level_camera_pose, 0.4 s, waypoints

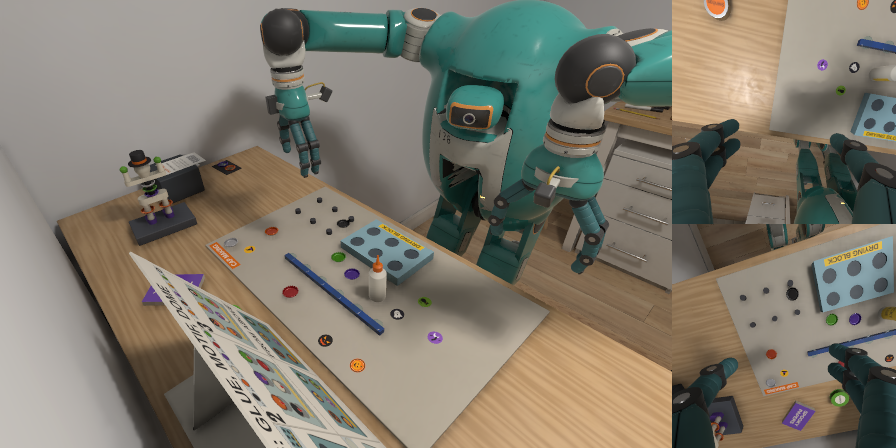R -97 359 731, 0 100 1, 48 1 -88, 99, tips 0 -60 145, 12 57 146, -12 57 146. L 270 364 435, 1 100 1, -74 0 67, 99, tips 0 60 146, 12 -57 147, -12 -57 147. Base. Camera 557, -3 59 81, 100 5 0
R476590433500600501548501412099t500500500i500500500m500500500 L567591359501600501426500567099t500500500i500500500m500500500 B500500500

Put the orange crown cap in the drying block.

R464614433501600500523500403071t500511500i500480491m500480491 L565608349500600500419500559073t500489500i500518492m500518492
